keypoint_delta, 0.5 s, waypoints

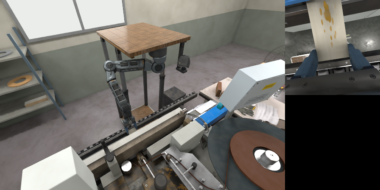R -141 941 659, 16 95 -27, -85 -1 -53, 71. Camera 985, -3 64 77, 100 5 0

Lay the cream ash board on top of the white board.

R464493553483505522521503506
